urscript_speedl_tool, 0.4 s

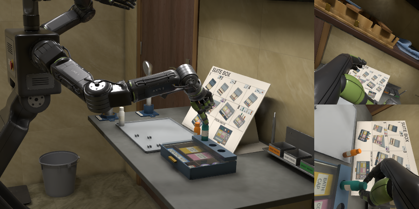R 185 458 1537, 44 90 -3, 11 -2 99, 5, tips 15 32 124, 16 60 125, 7 45 62, -10 43 56, -22 41 51. L -138 49 1838, 65 39 -65, -71 2 -70, 96, tips 15 12 123, 21 -106 124, 4 -106 125, -13 -107 122, -28 -104 102. Camera 598, 0 25 97, 100 -2 0

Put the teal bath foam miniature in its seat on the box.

speedl(in_tool([0.010, 0.002, 0.018, 0.00, 0.00, 0.00]), a=5) # right
rq_move(255) # right
set_thumb([0.000, 0.000, 0.000]) # right
set_index([0.000, 0.000, 0.000]) # right
set_middle([0.000, 0.000, 0.000]) # right
set_ring([0.000, 0.000, 0.000]) # right
set_little([0.000, 0.000, 0.000]) # right
speedl(in_tool([0.000, 0.000, 0.000, 0.00, 0.00, 0.00]), a=5) # left
rq_move(0) # left
set_thumb([0.000, 0.000, 0.000]) # left
set_index([0.000, 0.000, 0.000]) # left
set_middle([0.000, 0.000, 0.000]) # left
set_ring([0.000, 0.000, 0.000]) # left
set_little([0.000, 0.000, 0.000]) # left
